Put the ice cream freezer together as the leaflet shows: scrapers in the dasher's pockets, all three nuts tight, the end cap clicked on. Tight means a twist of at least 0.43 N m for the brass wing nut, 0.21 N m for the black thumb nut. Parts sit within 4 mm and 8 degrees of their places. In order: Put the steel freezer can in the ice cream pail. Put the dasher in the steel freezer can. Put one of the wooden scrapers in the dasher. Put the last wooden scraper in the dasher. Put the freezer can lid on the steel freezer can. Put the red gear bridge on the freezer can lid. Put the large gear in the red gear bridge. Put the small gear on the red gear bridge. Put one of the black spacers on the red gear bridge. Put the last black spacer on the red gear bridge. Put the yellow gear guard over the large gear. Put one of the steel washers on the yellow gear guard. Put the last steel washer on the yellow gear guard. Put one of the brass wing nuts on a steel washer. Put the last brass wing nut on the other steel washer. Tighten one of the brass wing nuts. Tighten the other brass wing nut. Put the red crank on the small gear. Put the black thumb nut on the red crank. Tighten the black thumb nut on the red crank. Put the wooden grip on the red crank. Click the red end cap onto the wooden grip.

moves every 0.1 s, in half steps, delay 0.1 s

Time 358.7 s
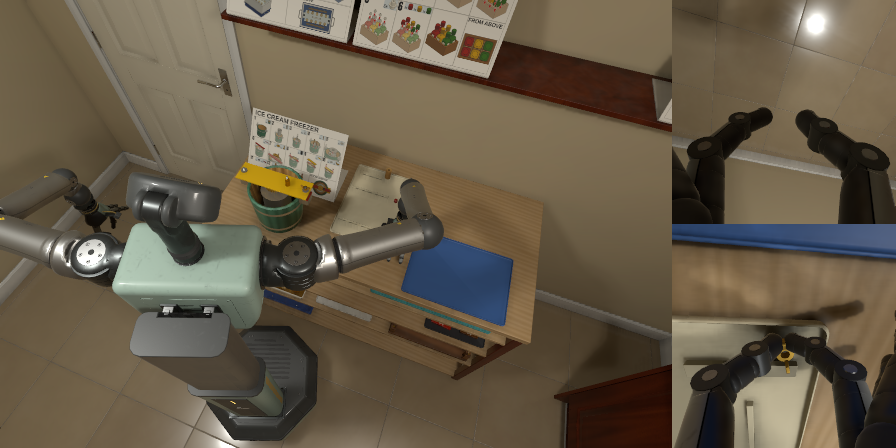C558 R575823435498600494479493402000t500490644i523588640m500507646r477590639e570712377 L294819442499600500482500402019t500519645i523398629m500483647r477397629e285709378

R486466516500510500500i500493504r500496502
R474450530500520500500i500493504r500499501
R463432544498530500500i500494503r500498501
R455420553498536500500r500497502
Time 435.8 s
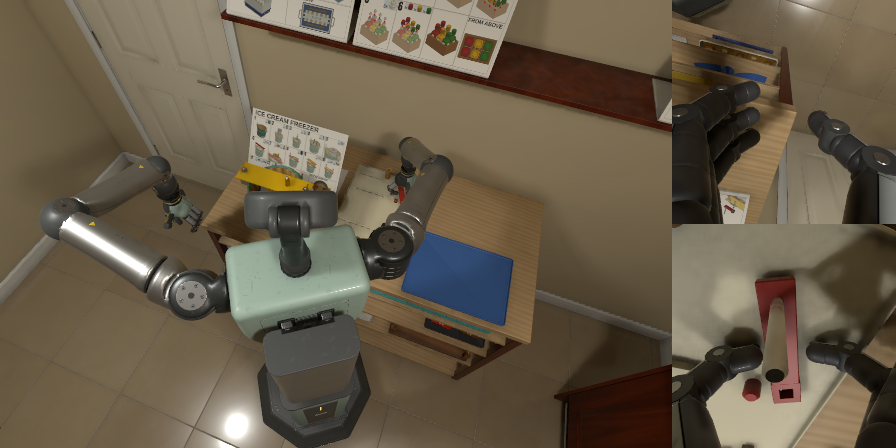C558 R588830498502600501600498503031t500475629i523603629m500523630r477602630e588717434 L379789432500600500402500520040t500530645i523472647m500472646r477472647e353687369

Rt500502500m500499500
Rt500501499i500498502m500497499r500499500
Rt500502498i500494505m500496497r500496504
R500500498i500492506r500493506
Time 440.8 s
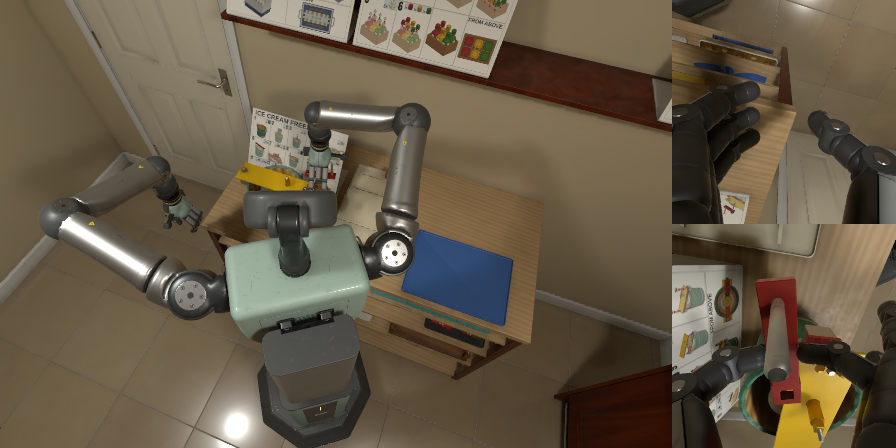C558 R496764469501600496482496402020t500480628i523580644m500517630r477580645e558671437 L379789432500600500402500520040t500530645i523472647m500472646r477472647e353687369

R466478486500520502500e468482494
R486490494500510500500e480492498
Re490498500
hold
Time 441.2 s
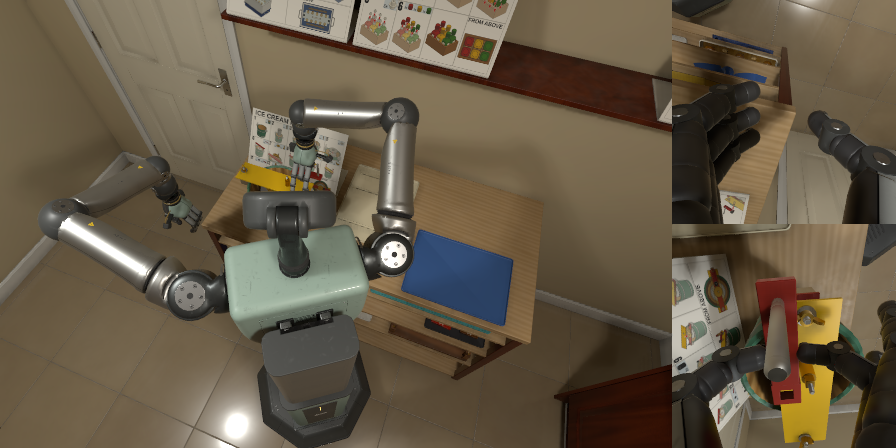C558 R486759466500600496464497407020t500480628i523580644m500517630r477580645e551666435 L379789432500600500402500520040t500530645i523472647m500472646r477472647e353687369

hold
hold
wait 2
R504498498
hold
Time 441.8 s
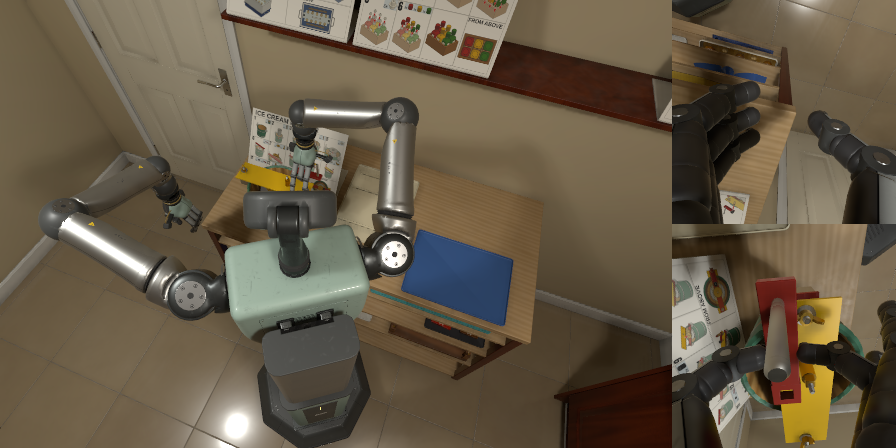C558 R487759466500600496465496407020t500480628i523580644m500517630r477580645e551666435 L379789432500600500402500520040t500530645i523472647m500472646r477472647e353687369

hold
R504498498
hold
R500498496
R486500488
R472502480
R468504478
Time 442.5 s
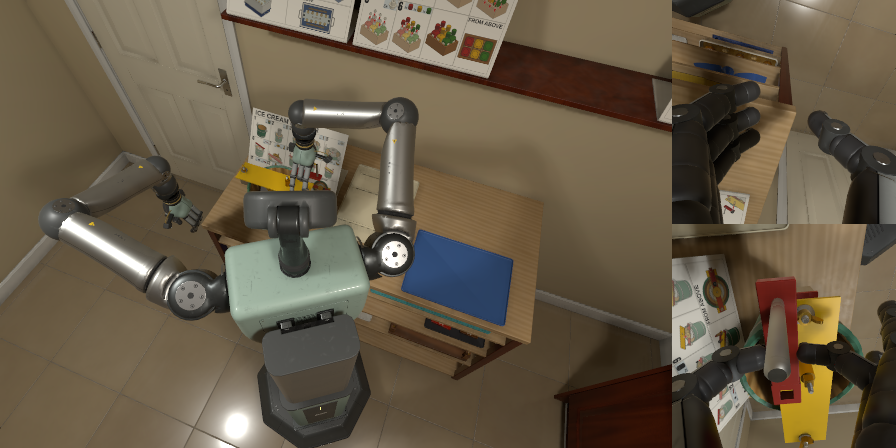C558 R485760464500600496465496407020t500480628i523580644m500517630r477580645e549666436 L379789432500600500402500520040t500530645i523472647m500472646r477472647e353687369

R470508480
R484514488
R498516494
R504510498
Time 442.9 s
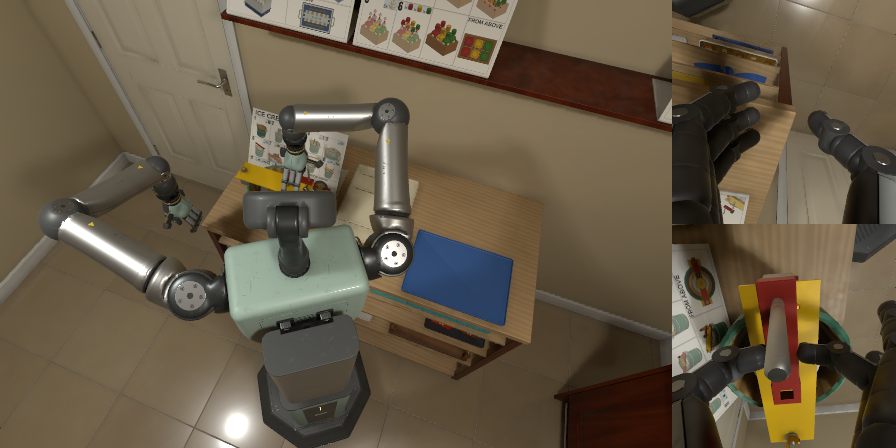C558 R479762461500600496465496407020t500480628i523580644m500517630r477580645e545668437 L379790432500600500402500520040t500530645i523472647m500472646r477472647e353687369

hold
Rt500504499i500499500m500494497r500499500
R502498496
hold
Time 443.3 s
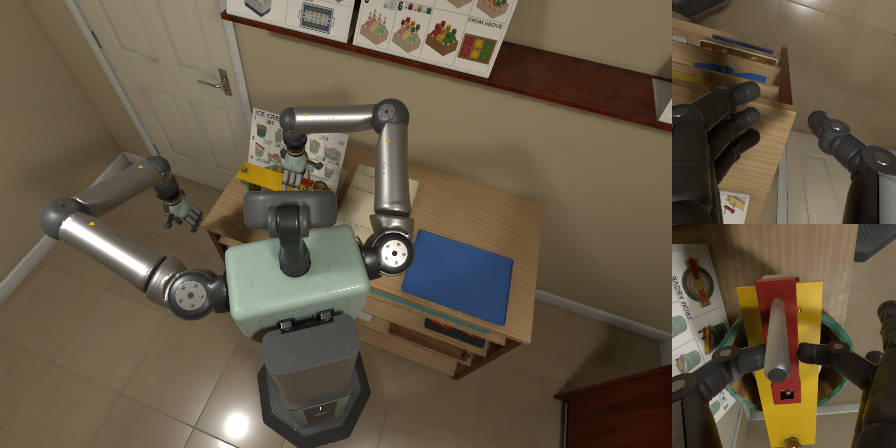C558 R479763461500600496465496407020t500480628i523580645m500517630r477579645e545669437 L379789432500600500402500520040t500530645i523472647m500472646r477472647e353687369

R504500496i500498501r500499500
R504502496
R504502498
R504502498
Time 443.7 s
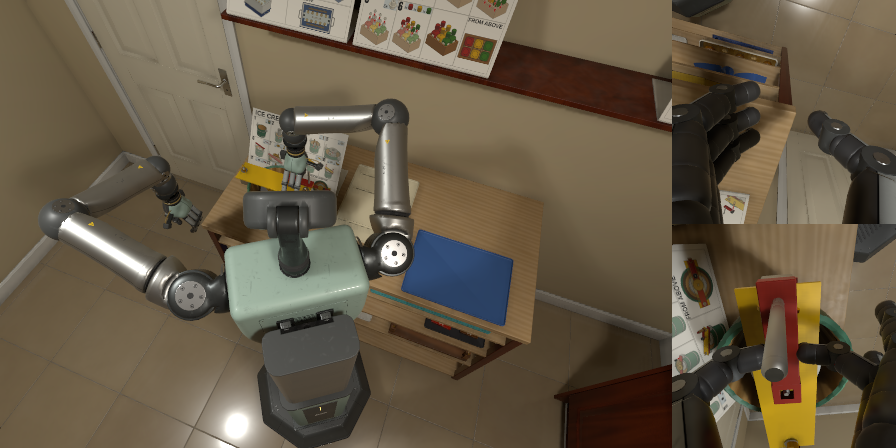C558 R479764461500600496465496407020t500480629i523578645m500517630r477578645e546669437 L379789432500600500402500520040t500530645i523472647m500472646r477472647e353687369

R504502498
R502502500
hold
R500500498
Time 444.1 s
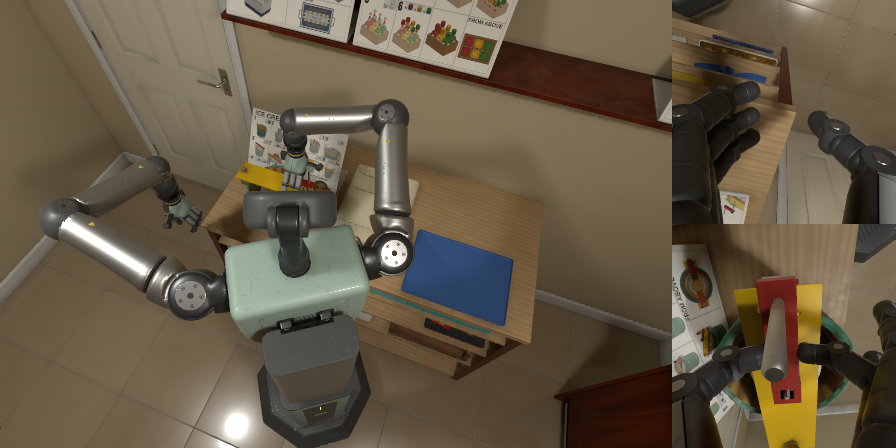C558 R479765461500600496465496407020t500480629i523577645m500517630r477578645e545669437 L379789432500600500402500520040t500530645i523472647m500472646r477472647e353687369

R502500494
R504500494500498500500
R504502498
R504502500
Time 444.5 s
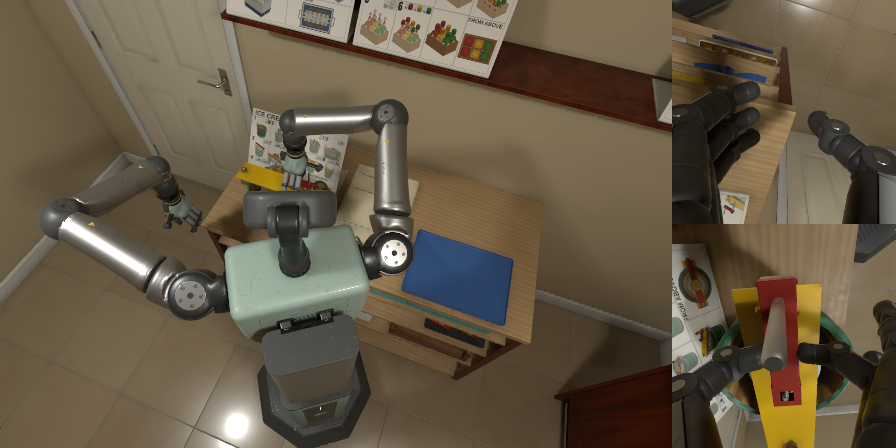C558 R479765461500600496465496406020t500480629i523577645m500517630r477578645e545670437 L379789432500600500402500520040t500530645i523472647m500472646r477472647e353687369

hold
hold
hold
R502500498
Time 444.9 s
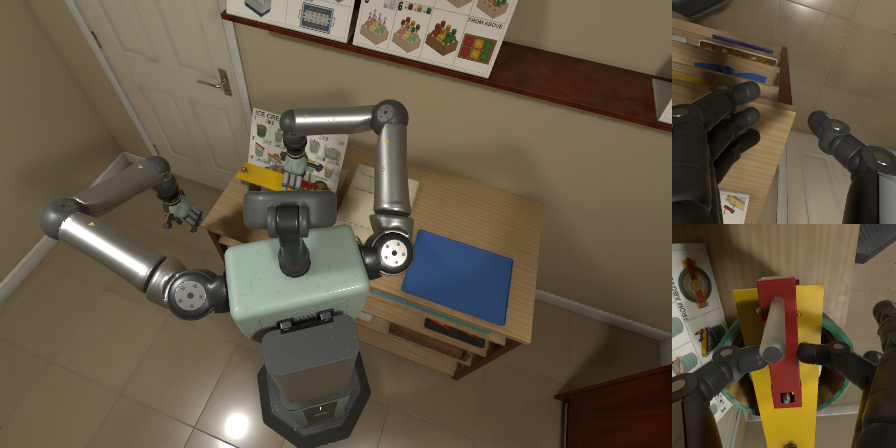C558 R479765461500600496465496406020t500480629i523577645m500517630r477578645e545670437 L379789432500600500402500520040t500530645i523472647m500472646r477472647e353687369

R500502500
R500504500
R502502500
hold
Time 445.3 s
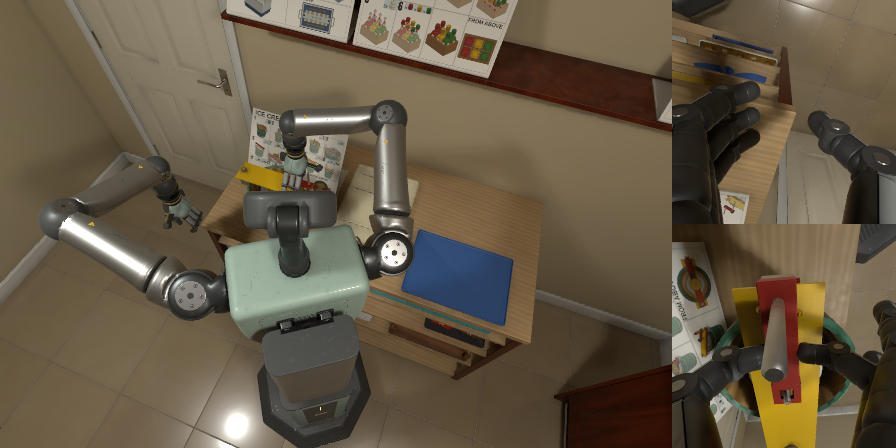C558 R479766462500600496465496406020t500480629i523577645m500517630r477578645e545670438 L379789432500600500402500520040t500530645i523472647m500472646r477472647e353687369

hold
R502496498
R500496498
R500498496
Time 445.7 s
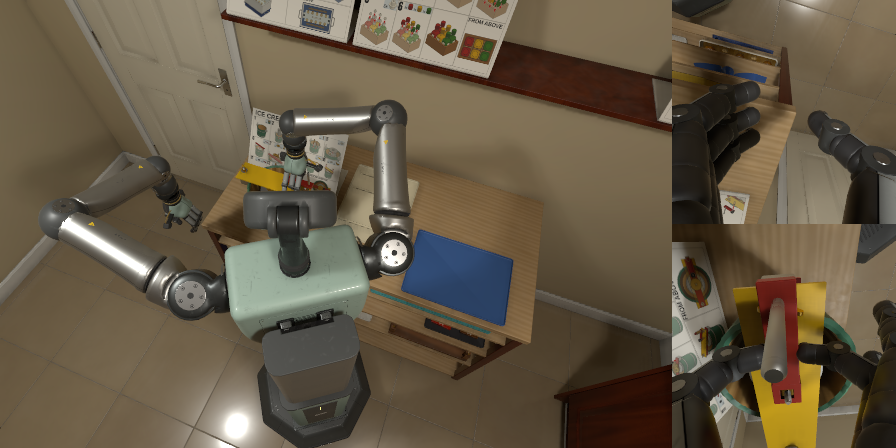C558 R478766462500600496465496406020t500480629i523577645m500517630r477578645e545670438 L379789432500600500402500520040t500530645i523472647m500472646r477472647e353687369

hold
R504498496
hold
R506498496
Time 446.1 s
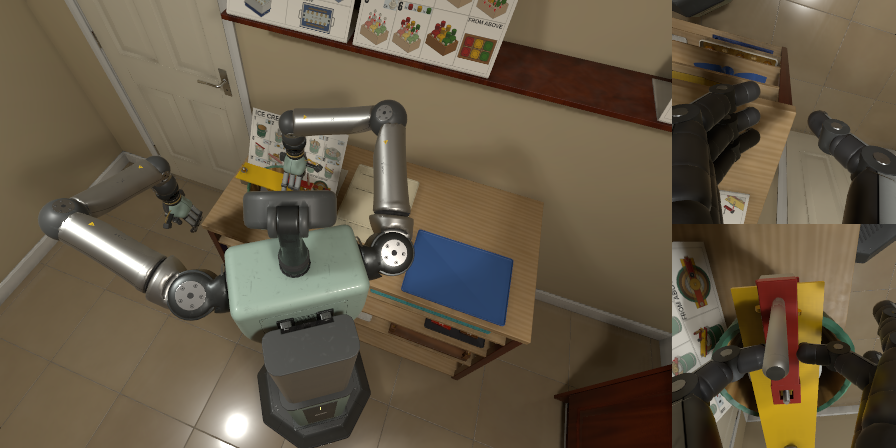C558 R478766461500600496465496406020t500480629i523577645m500517630r477578645e545670438 L379789432500600500402500520040t500530645i523472647m500472646r477472647e353687369

R506498498
hold
R502498498
hold
hold
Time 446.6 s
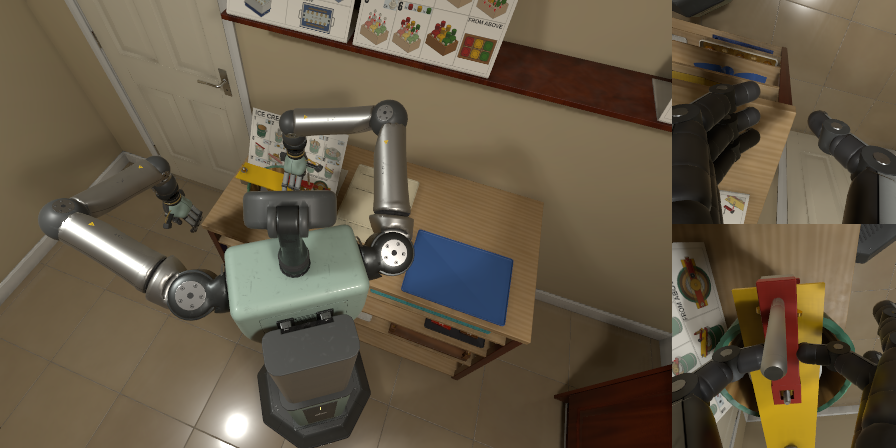C558 R479766461500600496465496406020t500480629i523577645m500517630r477578645e545670438 L379789432500600500402500520040t500530645i523472647m500472646r477472647e353687369

hold
R502502500500502500500
R502506500t500503499m500495498
R504506498t500501500m500498500
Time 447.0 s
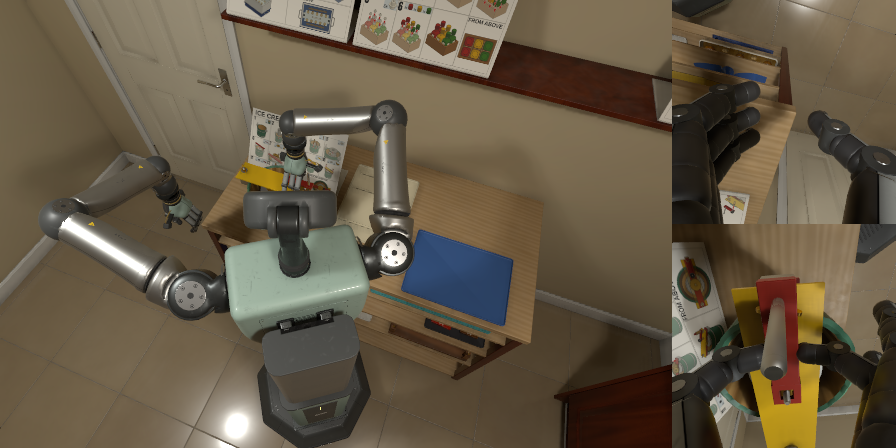C558 R479767461500600496465496407020t500480629i523577645m500517630r477578645e544671438 L379789432500600500402500520040t500530645i523472647m500472646r477472647e353687369

Rt500499500m500501500
hold
Rt500499499m500501499
Rt500499499
